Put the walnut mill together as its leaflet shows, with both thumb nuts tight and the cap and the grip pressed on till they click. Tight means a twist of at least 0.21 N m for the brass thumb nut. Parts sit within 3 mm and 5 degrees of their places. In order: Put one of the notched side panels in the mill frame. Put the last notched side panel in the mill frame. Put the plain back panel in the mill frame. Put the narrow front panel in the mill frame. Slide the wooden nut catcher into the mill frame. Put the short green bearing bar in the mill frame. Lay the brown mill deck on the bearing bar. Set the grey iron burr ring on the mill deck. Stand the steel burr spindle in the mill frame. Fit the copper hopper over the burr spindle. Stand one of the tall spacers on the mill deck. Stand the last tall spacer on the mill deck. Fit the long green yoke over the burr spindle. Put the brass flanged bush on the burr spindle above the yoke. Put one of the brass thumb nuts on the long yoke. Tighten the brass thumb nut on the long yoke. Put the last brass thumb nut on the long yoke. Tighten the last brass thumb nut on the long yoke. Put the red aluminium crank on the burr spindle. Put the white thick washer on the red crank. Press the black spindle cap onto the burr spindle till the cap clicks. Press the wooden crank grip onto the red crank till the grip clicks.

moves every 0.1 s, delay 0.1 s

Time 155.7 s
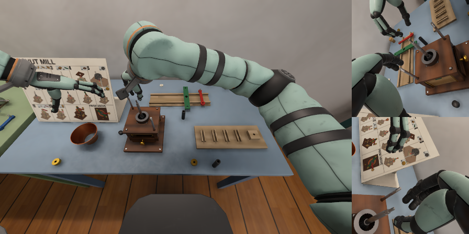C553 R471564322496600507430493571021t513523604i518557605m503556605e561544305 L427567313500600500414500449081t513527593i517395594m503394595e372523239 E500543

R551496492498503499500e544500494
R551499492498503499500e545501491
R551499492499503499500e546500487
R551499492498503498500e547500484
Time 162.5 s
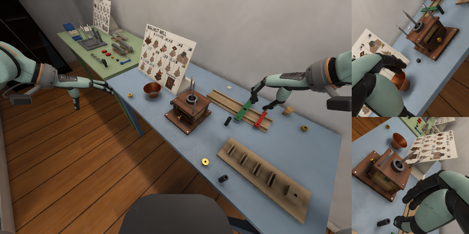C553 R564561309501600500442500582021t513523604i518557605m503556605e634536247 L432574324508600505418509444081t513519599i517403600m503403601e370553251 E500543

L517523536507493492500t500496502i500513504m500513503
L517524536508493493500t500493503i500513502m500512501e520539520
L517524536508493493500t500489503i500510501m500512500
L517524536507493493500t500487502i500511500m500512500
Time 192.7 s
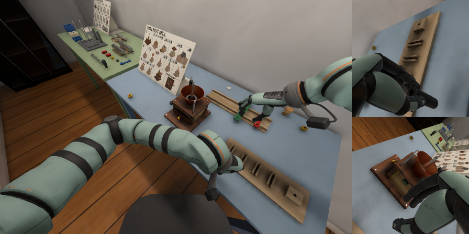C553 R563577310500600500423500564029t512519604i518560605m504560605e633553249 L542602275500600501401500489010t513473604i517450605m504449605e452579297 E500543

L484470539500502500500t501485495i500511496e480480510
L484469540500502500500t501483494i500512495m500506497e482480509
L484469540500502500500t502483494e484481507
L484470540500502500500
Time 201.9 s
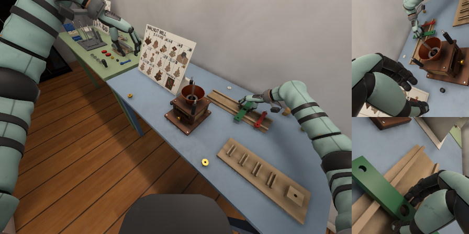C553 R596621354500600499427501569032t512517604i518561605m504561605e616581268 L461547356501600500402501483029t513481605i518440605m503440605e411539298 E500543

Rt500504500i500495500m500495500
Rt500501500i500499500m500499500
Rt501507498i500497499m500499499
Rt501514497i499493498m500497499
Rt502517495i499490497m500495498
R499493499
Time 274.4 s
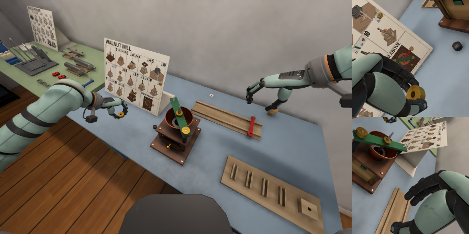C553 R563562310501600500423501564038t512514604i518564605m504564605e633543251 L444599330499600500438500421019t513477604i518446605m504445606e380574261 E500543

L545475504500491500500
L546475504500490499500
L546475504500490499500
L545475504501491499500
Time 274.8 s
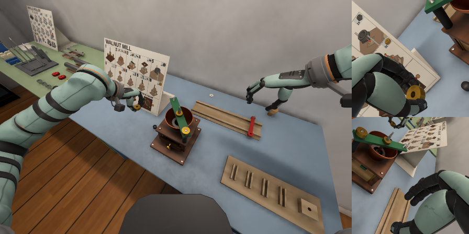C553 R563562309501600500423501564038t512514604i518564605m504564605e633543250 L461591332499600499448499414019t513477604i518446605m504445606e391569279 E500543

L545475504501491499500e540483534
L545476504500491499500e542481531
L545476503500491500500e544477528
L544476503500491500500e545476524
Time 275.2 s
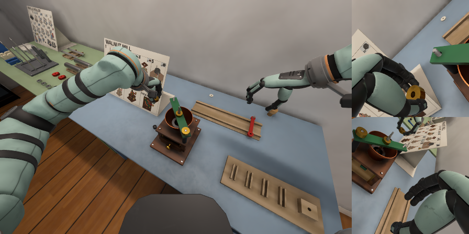C553 R563562309501600500423501564038t512514604i518564605m504564605e633543250 L481581334499600500461499408019t513477604i518446605m504445606e408561295 E500543

L535485502501492499500
L520500501501495499500
L507507500
L501504499
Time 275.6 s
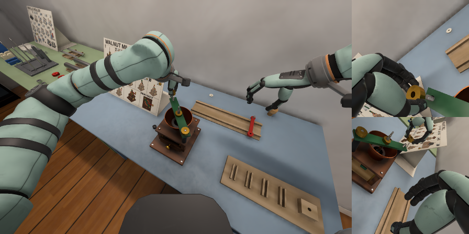C553 R563562309500600500423500564038t512514604i518564605m504564605e632543250 L499574336499600499474499403019t513477604i518446605m504445606e422553302 E500543

hold
hold
hold
L499502498501500502500
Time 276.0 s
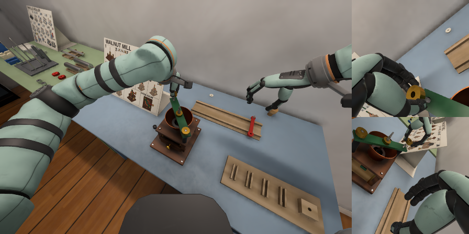C553 R563562309500600500423500564038t512514604i518564605m504564605e633543250 L500576336500600500474499403019t513477604i518446605m504445606e424554302 E500543

L499504498502500503500
L499504498502500502500
L499504498
L498502499500500501500m500508497
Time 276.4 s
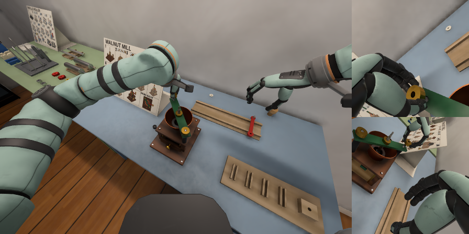C553 R563562309500600500423500564038t512514604i518564605m504564605e633543250 L500578336497600502474501403019t513477604i518446605m504445606e424555302 E500543

hold
L499498499
hold
L499499499
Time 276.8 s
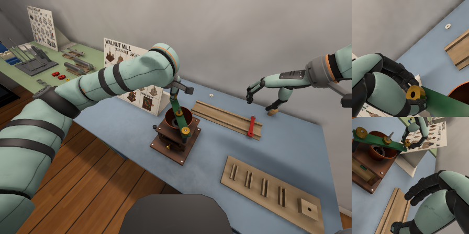C553 R563562309500600500423500564038t512514604i518564605m504564605e633543250 L500579336496600502474500403019t513477604i518446605m503445606e424555302 E500543

L499502499500500499500
L499504499
L499502499
hold
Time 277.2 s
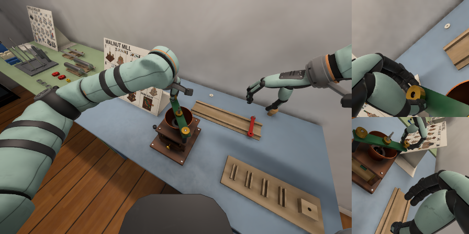C553 R563562309500600500423500564038t512514604i518564605m504564605e633543250 L500580336496600502474501403019t513478604i518446605m503445605e424556302 E500543

hold
Lt500493498i500503499m500504498
Lt501500500i500500501m500501500
Lt500501500i500499500m500499500
Lt500501500i500498500m500498500
Lt500502500i500498500m500497500
Lt500503500i500497500m500497500
Lt500507500i500493500m500493500
Lt500505500
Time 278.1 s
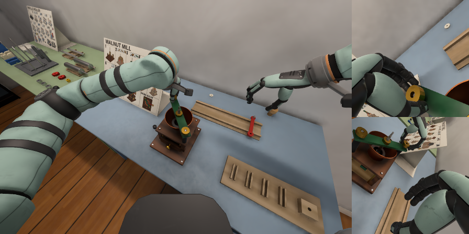C553 R563562309500600500423500564038t512514604i518564605m504564605e633543250 L500580336496600501474500403026t513481604i518443605m503442606e424556302 E500543

Lt500503500
hold
Li500499500
hold
L496498504499500499500
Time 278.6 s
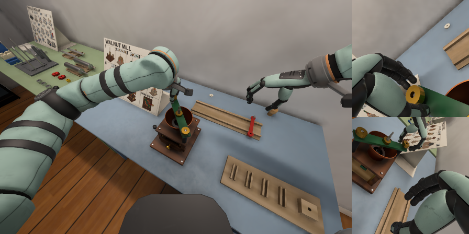C553 R563562309500600500423500564038t512514604i518564605m504564605e633543250 L500580336496600501474500403036t513485604i518437605m503436605e424556302 E500543

L489497513498500497500
L489498518499500496500
L496498519
L506499516t500495500
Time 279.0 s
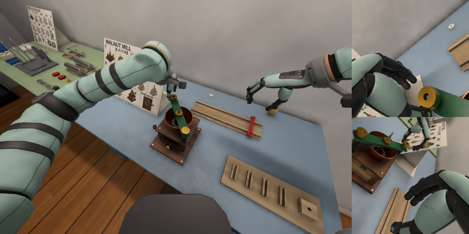C553 R563562309500600500423500564038t512514604i518564605m504564605e633543250 L497580341500600499474499404040t512489605i518437605m503436605e421558301 E500543

L515499510t501493500
L517499501t504493500
L517499491t507494500
L512499483t509499500
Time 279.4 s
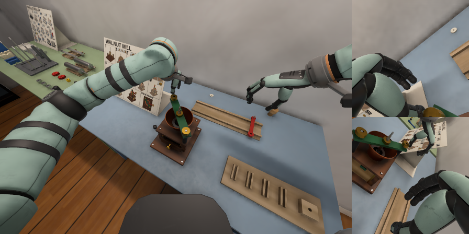C553 R563562309501600500423501564038t512514604i518564605m504564605e633543250 L501580346500600499474499404033t507483604i518437605m503436605e427558302 E500543

L503499478t509504501
L493499481t506509501
L484499488t502510501
L481499497t498510501e487506495
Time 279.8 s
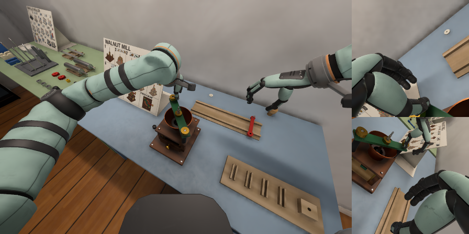C553 R563562309500600500423500564038t512514604i518564605m504564605e632543250 L502580339500600500474500403031t519480604i518437605m503436605e426557302 E500543

L483499506499500500500t495507501
L489499513
L497500517t493499500
L505499515t494494500
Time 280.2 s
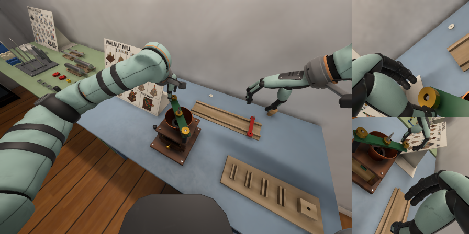C553 R563562310500600500423500564038t512514604i518564605m504564605e633543251 L497580342500600499474499403044t517493605i518437605m503436605e422559301 E500543

L513499510t496489500
L517499502t501487500
L518499492t507487500
L514499484t512491500
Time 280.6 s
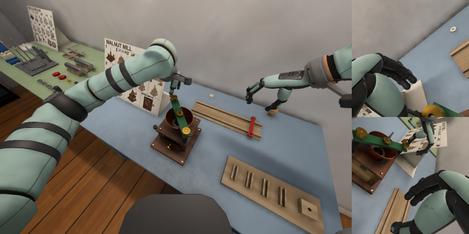C553 R563562310501600500423501564038t512514604i518564605m504564605e633543250 L502580346500600499474499404036t500486603i518437605m503436605e427559302 E500543

L507499479t515498501
L496499480t514508502
L486499486t509514503
L481499495t503516503
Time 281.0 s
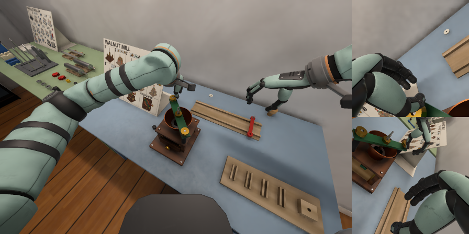C553 R563562309500600500423500564038t512514604i518564605m504564605e632543250 L502580339500600499474500404023t518472602i518437605m503436605e426558302 E500543

L481499506t498515502
L486500514t497511501
L495500518t495504501
L505500516t494497501
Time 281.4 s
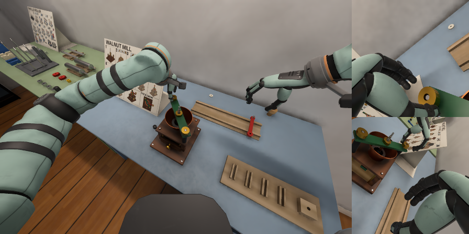C553 R563562310501600500423500564038t512514604i518564605m504564605e633543251 L497581343500600499474499403047t522496604i518437605m503436605e422559301 E500543

L514499511t493489501
L518499503t494482500
L519500495t502477500
L514500488t510475500
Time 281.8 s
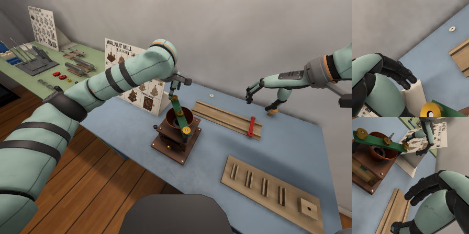C553 R563562310501600500423501564038t512514604i518564605m504564605e634543251 L502581346500600499473499404052t499501602i518437605m503436605e428559303 E500543

L508499482t519475501
L501499483t522476501e496503499
L494498487t524478500e491505497
L489499497t524478498e489503497
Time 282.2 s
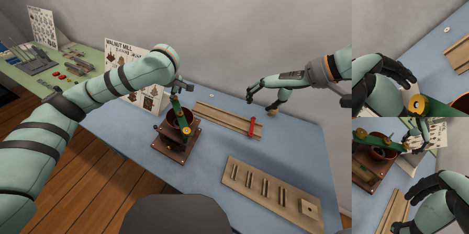C553 R563562310501600500423501564038t512514604i518564605m504564605e634543251 L502581339500600499473500404039t503488603i518437605m503436605e427559302 E500543

L487500508t518482496
L491500515
L498500519
L506500519t504478496
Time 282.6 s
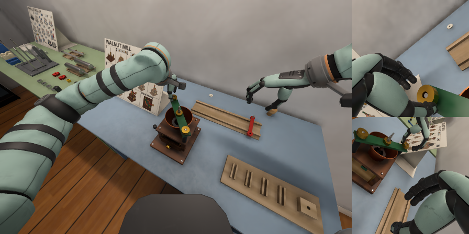C553 R563561310500600500423500564038t512514604i518564605m504564605e633543252 L497580342500600499473499404043t523492604i518437605m503436605e422560302 E500543

L515500515t502472496
L520500508t503466495
L523500496t511467494
L517498485t506489497
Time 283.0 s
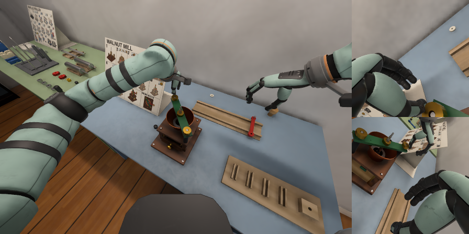C553 R563562310501600500423501564038t512514604i518564605m504564605e634543251 L503581345500600498473498404023t518472602i518437605m503436605e428559302 E500543

L503496479t495511503
L495497482t493518505
Lt494517504
hold
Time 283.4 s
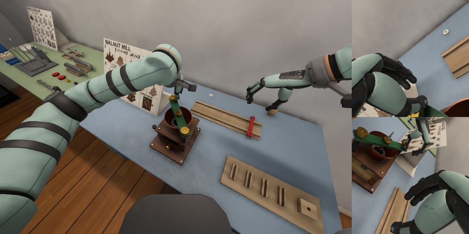C553 R563562309500600500423500564038t512514604i518564605m504564605e633543251 L503580339500600500474500403028t516477604i518437605m503436605e427558303 E500543

Lt497507500
Lt496505500
L494498497t496504500
L486498495
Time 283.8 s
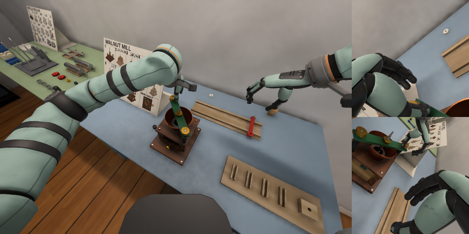C553 R563562309500600500423500564038t512514604i518564605m504564605e632543250 L503581339500600499474499403037t513486604i518437605m503436605e427558302 E500543

L482498498
L482499506t496500500
L488499513
L498499516t498497500
